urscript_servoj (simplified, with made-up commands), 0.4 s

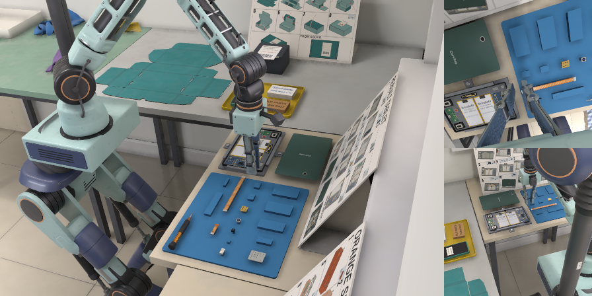R joints -39 39 -44 106 35 50 -23, 508 49 838, 0 1 -100, 0 -100 -1, 18. Torso joints 282. Base. Camera 889 -959 1642, -35 75 -57, 93 37 -8
servoj([-0.6825, 0.6802, -0.7700, 1.8428, 0.6180, 0.8710, -0.3941])
rq_move(222)
set_torso([0.282])
set_base([0.000, 0.000, 0.0000])

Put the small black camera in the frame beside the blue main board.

servoj([-0.4710, 0.6943, -0.7674, 1.8179, 0.6150, 0.8824, -0.5903])
